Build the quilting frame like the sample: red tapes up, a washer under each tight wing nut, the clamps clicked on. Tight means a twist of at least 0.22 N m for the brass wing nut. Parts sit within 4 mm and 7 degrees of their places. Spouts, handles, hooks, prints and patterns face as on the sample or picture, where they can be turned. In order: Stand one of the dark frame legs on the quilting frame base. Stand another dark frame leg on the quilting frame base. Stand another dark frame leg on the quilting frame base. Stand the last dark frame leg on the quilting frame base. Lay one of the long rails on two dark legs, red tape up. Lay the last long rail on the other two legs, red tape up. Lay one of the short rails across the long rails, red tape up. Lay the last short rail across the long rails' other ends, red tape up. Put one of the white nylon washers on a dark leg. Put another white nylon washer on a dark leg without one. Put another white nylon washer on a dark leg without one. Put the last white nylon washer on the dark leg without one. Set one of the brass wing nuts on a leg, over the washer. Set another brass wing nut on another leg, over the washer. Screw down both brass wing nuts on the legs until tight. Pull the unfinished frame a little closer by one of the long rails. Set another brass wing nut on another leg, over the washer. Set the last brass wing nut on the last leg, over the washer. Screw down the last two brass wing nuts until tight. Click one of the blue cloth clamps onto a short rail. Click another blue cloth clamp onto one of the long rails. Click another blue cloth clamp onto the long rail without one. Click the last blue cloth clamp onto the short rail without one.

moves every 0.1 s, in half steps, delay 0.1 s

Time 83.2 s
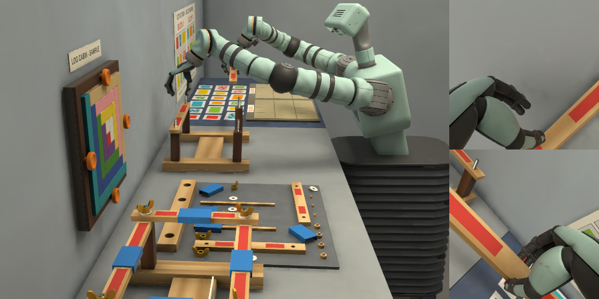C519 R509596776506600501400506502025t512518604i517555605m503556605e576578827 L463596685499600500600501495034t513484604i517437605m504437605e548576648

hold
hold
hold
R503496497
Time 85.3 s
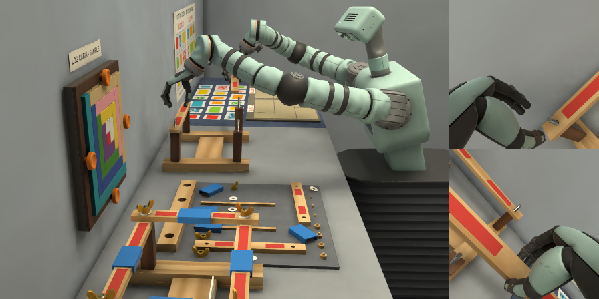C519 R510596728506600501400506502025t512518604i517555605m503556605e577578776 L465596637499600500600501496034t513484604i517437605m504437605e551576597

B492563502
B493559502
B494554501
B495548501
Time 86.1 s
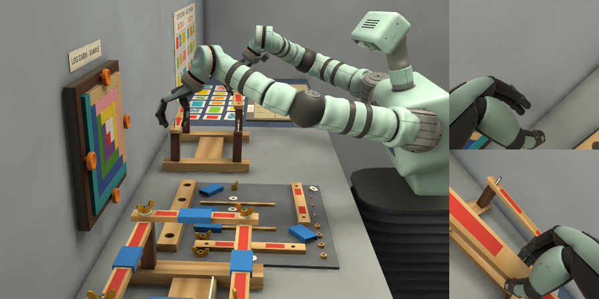C519 R512596682506600502400506501025t512518604i517555605m503556605e578578735 L468596591499600501600501496034t513484604i517437605m504437605e553576555

hold
hold
hold
hold
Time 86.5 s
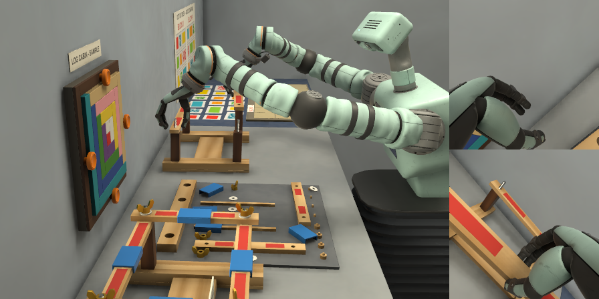C519 R512597682506600501400506501025t512518604i517555605m503556605e578578734 L468596590499600500600501496034t513484604i517437605m504437605e554576554

hold
R506512498502502499500
R507528502500506497500
R505520503
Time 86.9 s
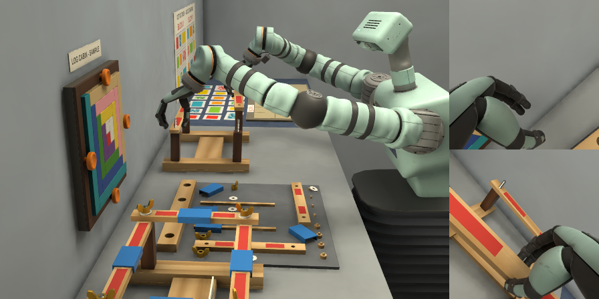C519 R512599681507600502400506502025t512518604i517555605m503556605e579579734 L468596589499600500600501497034t513484604i517437605m504437605e554576554

Rt500516496
hold
hold
hold
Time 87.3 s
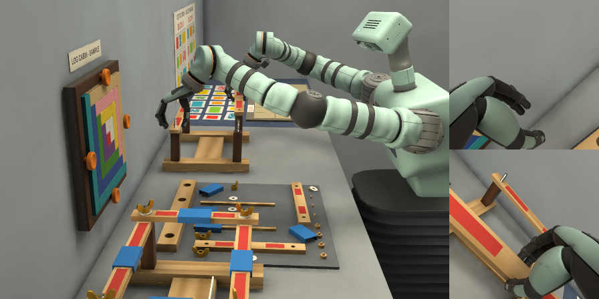C519 R513601682507600501400507504025t511518604i517555605m503556605e579580735 L468596590499600500600501497034t513484604i517437605m504437605e554576554

hold
R502512499500502500500
R500526500
R500520500498502501500
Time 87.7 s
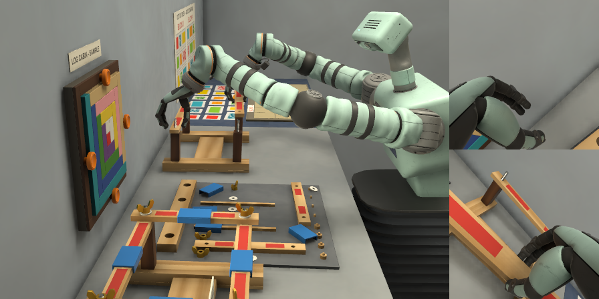C519 R512604682507600501400507504025t511518604i517555605m503556605e579581735 L468596590499600500600501497034t513484604i517437605m504437605e554576554

R503508500
R504506499
R503508497
hold
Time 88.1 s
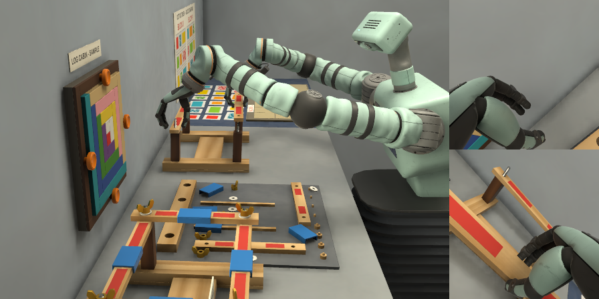C519 R512607682507600500400506505025t511518604i517555605m503556605e579583736 L468596590499600500600501497034t513484604i517437605m504437605e554576554

Rt502516496
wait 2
R503496500
hold
R501496502
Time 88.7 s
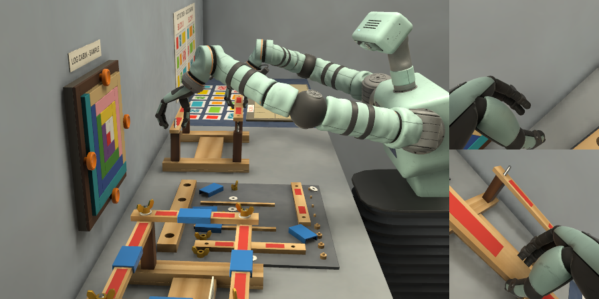C519 R512607682507600500400507505025t512518604i517555605m503556605e579583736 L468596590499600500600501497034t513484604i517437605m504437605e554576554

R500496500500502500500
hold
R502496496
R505496496500498500500
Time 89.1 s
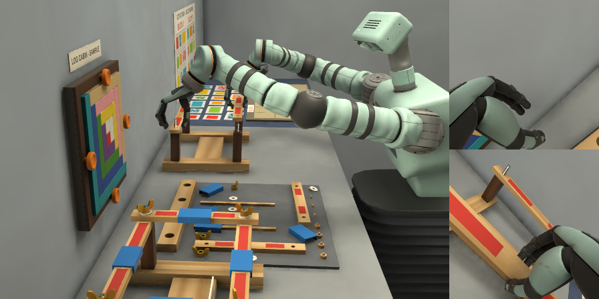C519 R512607682507600500400507506025t512518604i517555605m503556605e579583735 L468596590499600500600501497034t513484604i517437605m504437605e554576554

hold
R506496500
R504496502
R503496503
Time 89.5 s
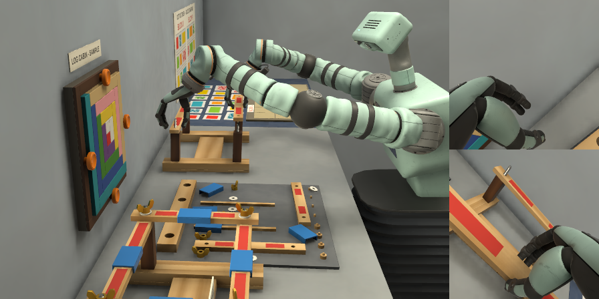C519 R513607682507600500400507505025t512518604i517555605m503556605e579583736 L468596590499600500600501497034t513484604i517437605m504437605e554576554

R503496503
R501496502
R500496500
R500496497500502500500t503516496
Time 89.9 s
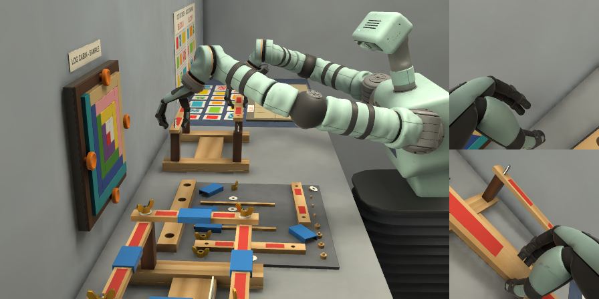C519 R512607682507600500400507505025t512518604i517555605m503556605e579583736 L468596590499600500600501497034t513484604i517437605m504437605e554576554

R502496496
hold
R504496499
R504496499
hold
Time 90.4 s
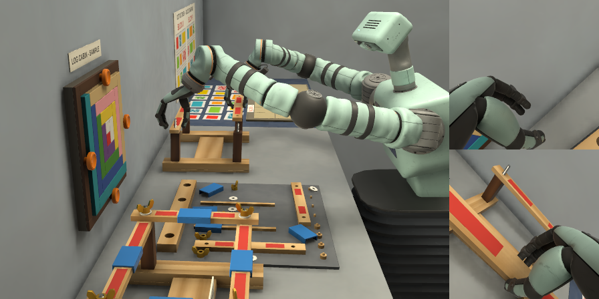C519 R512607682507600500400507506025t512518604i517555605m503556605e579583736 L468596590499600500600501497034t513484604i517437605m504437605e554576554

hold
R504496499500498500500
hold
hold
R502496499
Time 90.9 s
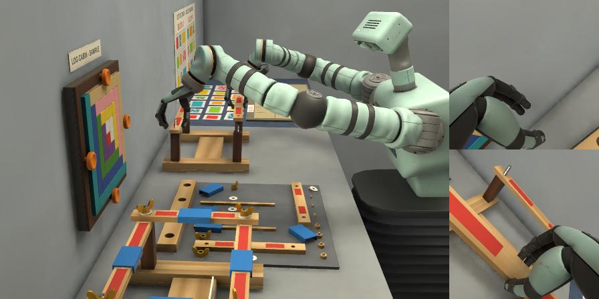C519 R513607682507600500400507505025t512518604i517555605m503556605e579583736 L468596590499600500600501497034t513484604i517437605m504437605e554576554

R502496496
R503496495
R505496496
R506496498500498500500
R506496500
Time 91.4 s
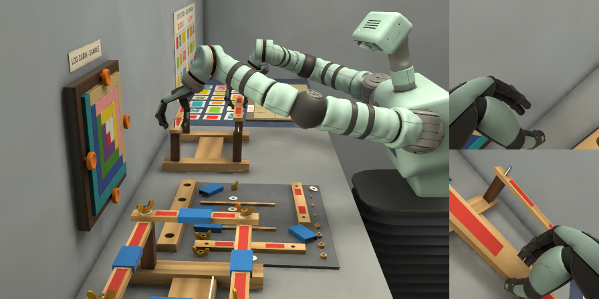C519 R513607681507600500400507505025t512518604i517555605m503556605e579583736 L468596590499600500600501497034t513484604i517437605m504437605e554576554

R505496503500498500500
R504496505
R502496506
R500496503501502502500
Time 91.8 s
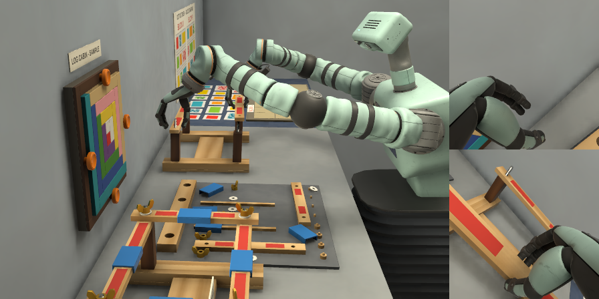C519 R513607682507600500400507503025t512518604i517555605m503556605e580583737 L468596590499600500600501497034t513484604i517437605m504437605e554576554

R498496501501504502500
R500496497500504500500
R500496494
R503496495
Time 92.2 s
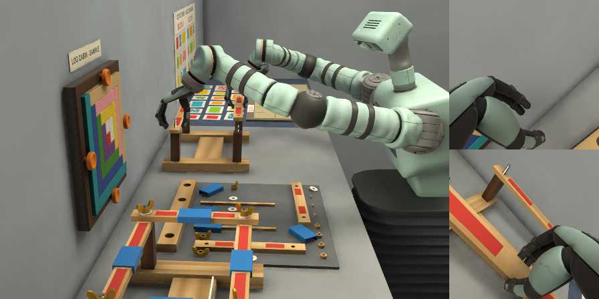C519 R512607682507600500400507505025t512518604i517555605m503556605e579583736 L468596590499600500600501497034t513484604i517437605m504437605e554576554

R506496498500498500500
R504496499
hold
hold
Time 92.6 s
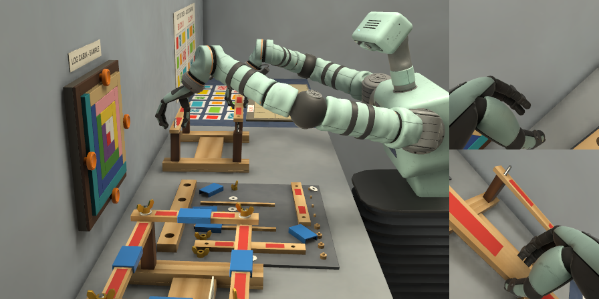C519 R513607682507600500400507504025t512518604i517555605m503556605e579583736 L468596590499600500600501497034t513484604i517437605m504437605e554576554

R503482497
R504468499
R503466500
R502472499
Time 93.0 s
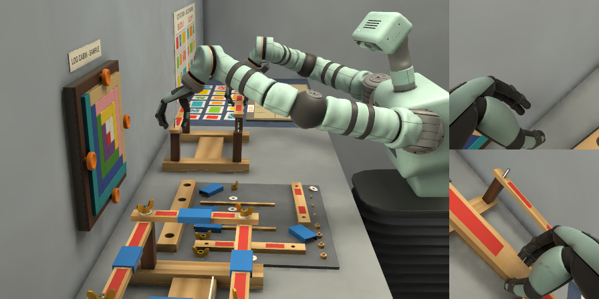C519 R513604682507600500400507504025t512518604i517555605m503556605e579581735 L468596590499600500600501497034t513484604i517437605m504437605e554576554

R502482499
Rt500516496m500495498
hold
hold
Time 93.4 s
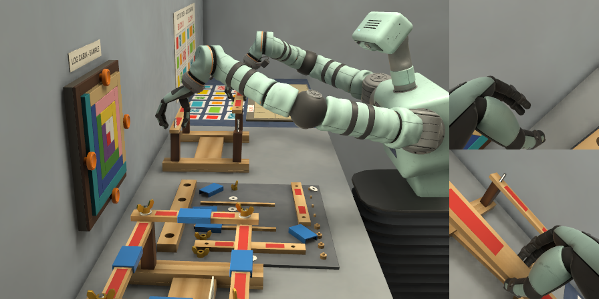C519 R513601682507600500400507504025t513518604i517555605m503556605e579580735 L468596590499600500600501497034t513484604i517437605m504437605e554576554

R503504497504496499500
R505512496507494499500
R503508497
R502500499
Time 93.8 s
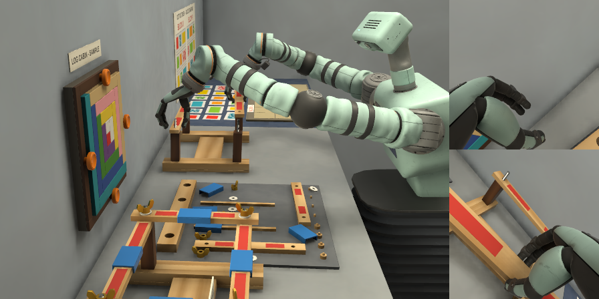C519 R513603682507600503400507502025t512518604i517555605m503556605e579580735 L468596590499600500600501497034t513484604i517437605m504437605e554576554

R502498499501500502500
hold
hold
R504496499502502499500
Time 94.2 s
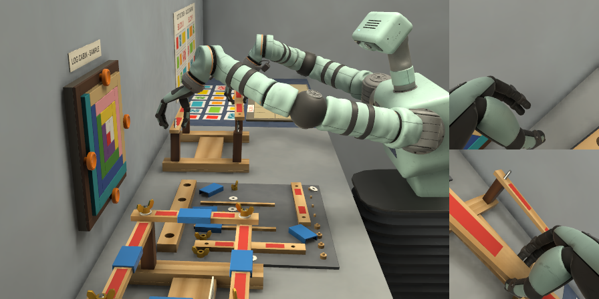C519 R513603682507600504400507502025t512518604i517555605m503556605e579581735 L468596590499600500600501497034t513484604i517437605m504437605e554576554

R505498496503506500500
R503502497
R503504500
R503506500
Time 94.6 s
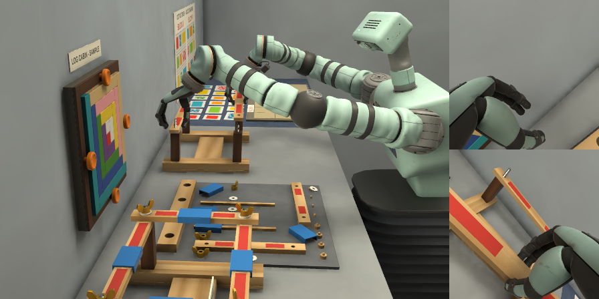C519 R513604681507600505400507505025t512518604i517555605m503556605e578581734 L468596590499600500600501497034t513484604i517437605m504437605e554576554

R502508499
R502504499
R504500499
R504500499496500501500
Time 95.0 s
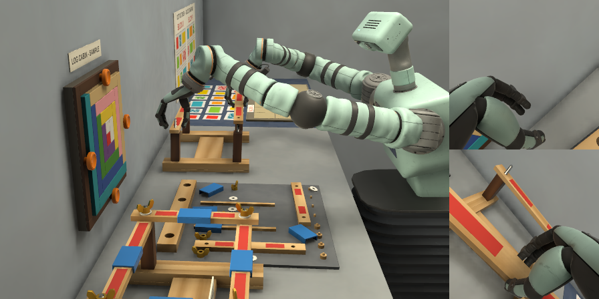C519 R513606682507600505400507505025t512518604i517555605m503556605e579581735 L468596590499600500600501497034t513484604i517437605m504437605e554576554

R503502500493500501500
hold
hold
hold
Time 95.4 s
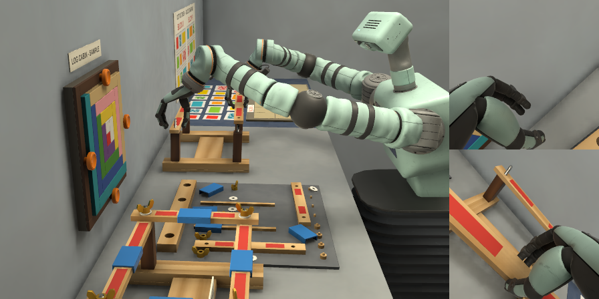C519 R513607682507600502400507504025t512518604i517555605m503556605e579582736 L468596590499600500600501497034t513484604i517437605m504437605e554576554

R502510499
R500522500
R500526500
R502526499
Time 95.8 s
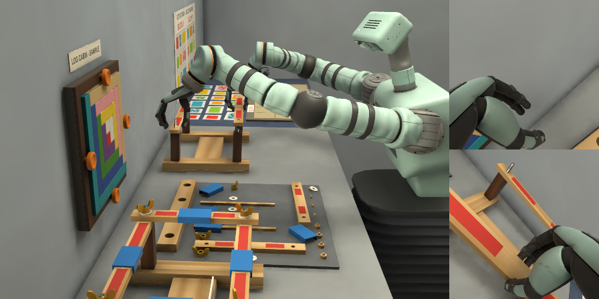C519 R513611682507600502400507504025t512518604i517555605m503556605e579585736 L468596590499600500600501497034t513484604i517437605m504437605e554576554

R500522500
R502520499
R502510499
hold
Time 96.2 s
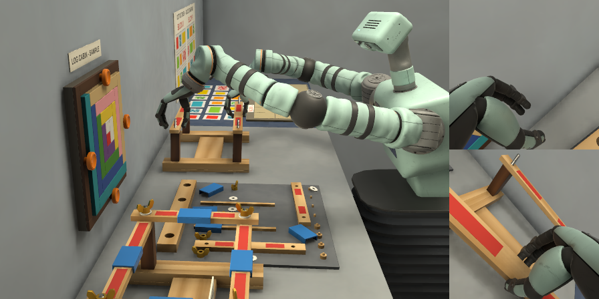C519 R512616682507600502400506504025t512518604i517555605m503556605e579587737 L468596590499600500600501497034t513484604i517437605m504437605e554576554

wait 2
Rt501508499i500495499m500497499
Rt500501500i500500501m500500501
Rt500499500i500501500m500501500
Rt500499500i500502500m500502500
Rt500498499i500502499m500502499
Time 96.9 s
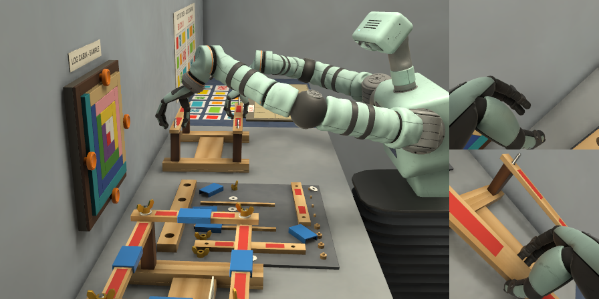C519 R512617682507600502400507504029t512516605i517557605m503557605e579587737 L468596590499600500600501497034t513484604i517437605m504437605e554576554

Rt500498500i500503500m500503500
Rt500497500m500503500
Rt500499500i500504500m500504500
R505482496t501501500
R506454492i500503500
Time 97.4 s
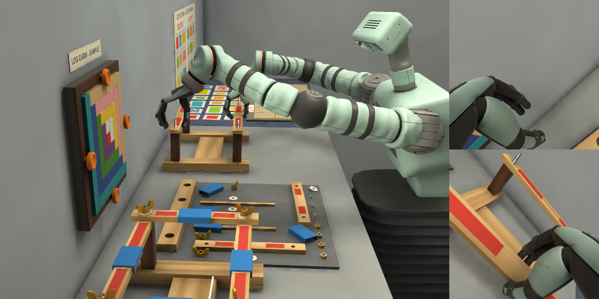C519 R512616682507600502400507504035t512514604i517561605m503561605e579587736 L468596590499600500600501497034t513484604i517437605m504437605e554576554

R513442470
R526450435500500503500
R536462413 L504498499
R539474405498498501500
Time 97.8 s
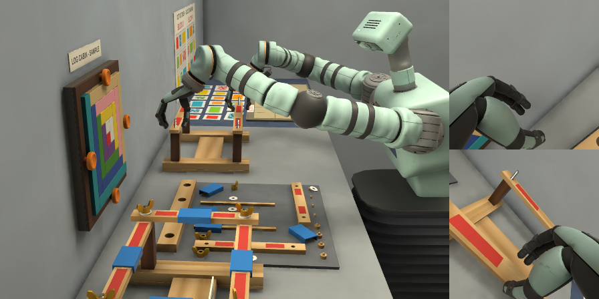C519 R516606672505600502400505504035t512515604i517563605m503563605e575579730 L468596590499600500600501497034t513484604i517437605m504437605e554576554

R539480402498498501500
R539482402500500503500e466474437
R541482401498500504500e468476433
R541482401e472472429
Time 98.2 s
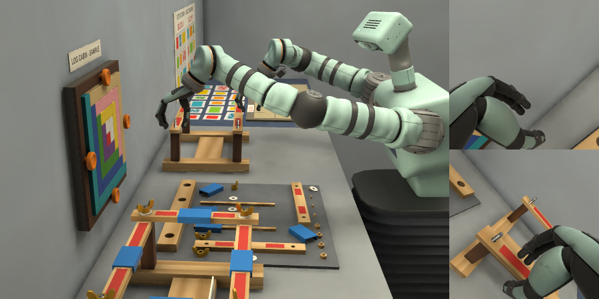C519 R524602650503600502400503504035t512515604i517563605m503563605e568572717 L468596590499600500600501497034t513484604i517437605m504437605e554576554

R541482404498500501500e477468422 L504498502
R541482404498498501500e482470418
R541482406498498504500e489472420
R537484415e493476422
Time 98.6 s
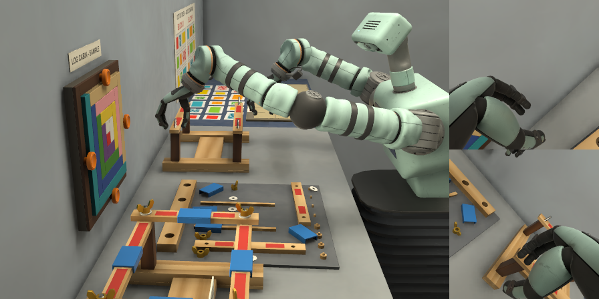C519 R533599628502600501400502503035t512515604i517563605m503563605e565563699 L468596590499600500600501497034t513484604i517437605m504437605e554576554

R532488427e496484435
R525488444e498490446
R515490466498500501500 L503496503
R508494488
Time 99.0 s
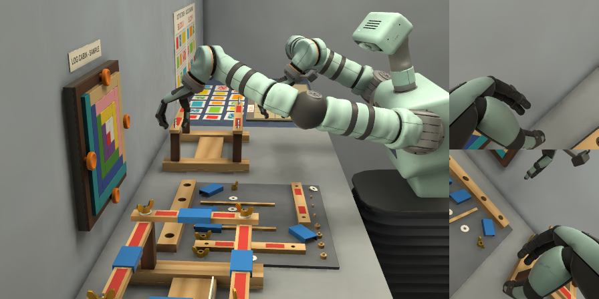C519 R539597613501600501400501504035t512515604i517563605m503563605e565559686 L468596590499600500600501497034t513484604i517437605m504437605e554576555

hold
R503498503
hold
B498503500
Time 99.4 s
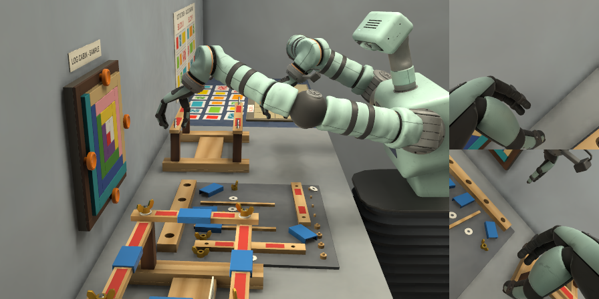C519 R539597612500600500400500503035t512515604i517563605m503563605e565559686 L468596590499600500600501497034t513484604i517437605m504437605e553576555

B494513499
B488527498
B482539498
B479546498
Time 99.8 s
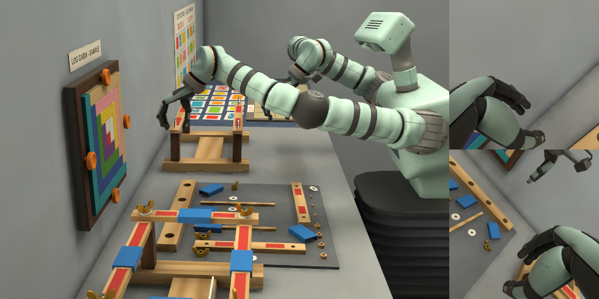C519 R542597606501600499400501504035t512515604i517563605m503563605e570559675 L470596584499600499600501496034t513484604i517437605m504437605e558576543

B477549497
B478548497
B481542498
B486532498
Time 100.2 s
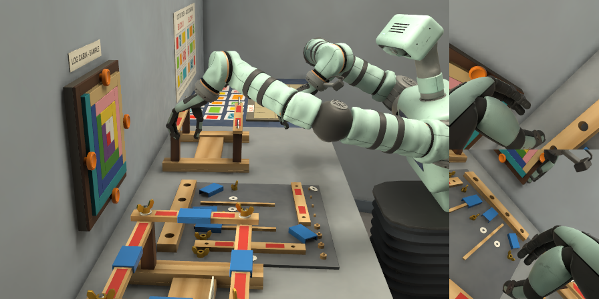C519 R551596582500600501400500505035t512515604i517563605m503563605e579559655 L480596561499600501600501495034t513484604i517437605m504437605e565576524

B491519499
hold
hold
hold
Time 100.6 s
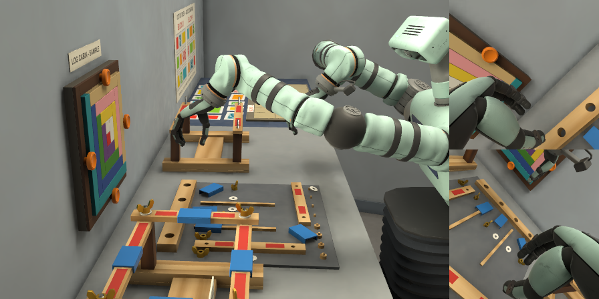C519 R554597576500600500400500505035t512515604i517563605m503563605e581559651 L482596555499600500600501495034t513484604i517437605m504437605e567576520

hold
hold
hold
hold
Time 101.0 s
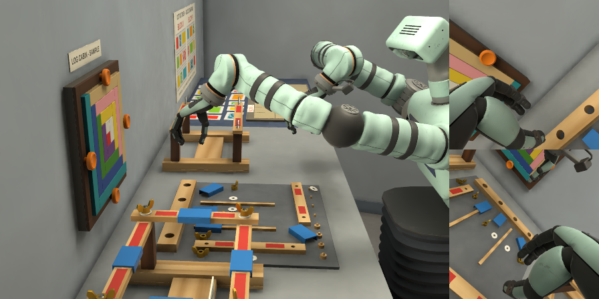C519 R554597576500600500400500505035t512515604i517563605m503563605e581559650 L482596555499600500600501495034t513484604i517437605m504437605e567576519

hold
R501522504t500499500i500502500m501502500
R503548503
R503568500
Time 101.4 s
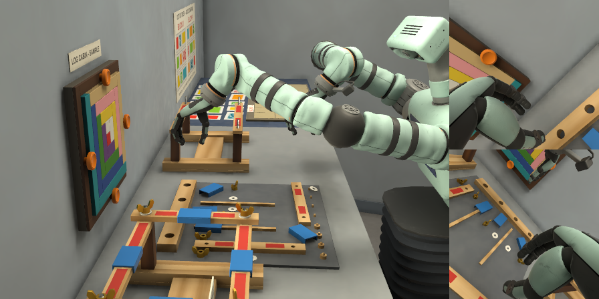C519 R554600577500600500400500505036t512515604i517564605m503563605e579562650 L482596556499600500600501495034t513484604i517437605m504437605e567576519

R503582500e477558498
R503588500e476570503
R501588502498498501500e480566501
R503580503e486558502
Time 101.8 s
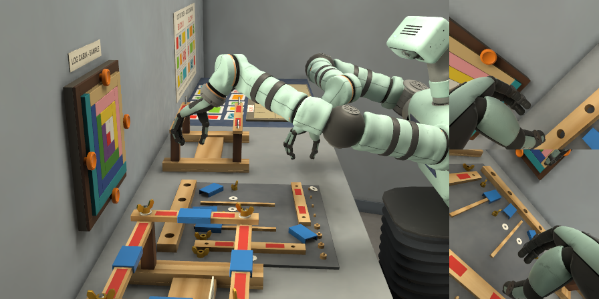C519 R553619576500600500400500505038t512514604i518565605m504564605e575574650 L482596555499600500600501495034t513484604i517437605m504437605e567576519

R504570502e489554502
R503556500e492548499
R503542500
R501520502
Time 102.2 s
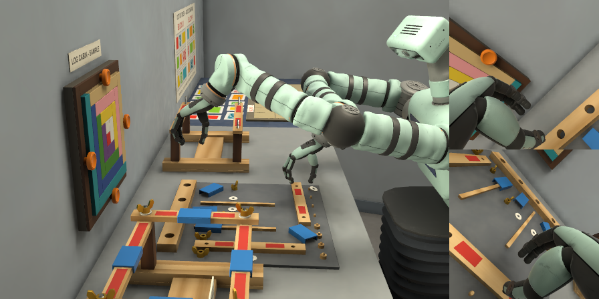C519 R554635577500600500400500504038t512514604i518565605m504564605e573583650 L482596555499600500600501495034t513484604i517437605m504437605e567576519

R501504502
hold
hold
hold
hold
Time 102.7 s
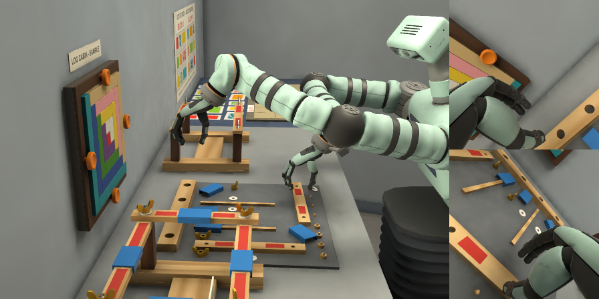C519 R553636577500600500400500504038t512514604i518565605m504564605e573584650 L482596555499600500600501495034t513484604i517437605m504437605e567576519

R503496503
hold
hold
R501496502
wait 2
R503524500
